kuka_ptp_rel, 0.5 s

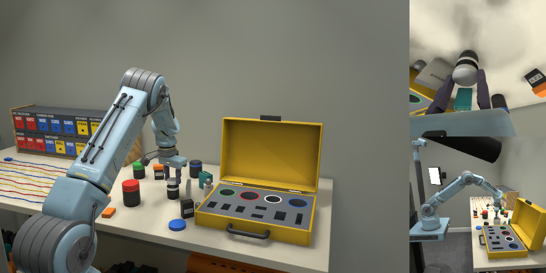R joints 2 48 19 82 -34 62 20, 653 88 73, 0 0 -100, 27 96 0, 42. Torso joints 491. Base. Camera -336 -465 544, 89 37 -27, 38 -93 -2

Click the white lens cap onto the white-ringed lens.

PTP_REL {A1 -0.08, A2 0.57, A3 -0.22, A4 0.83, A5 0.22, A6 -1.67, A7 0.84}
GRIP(33.2)
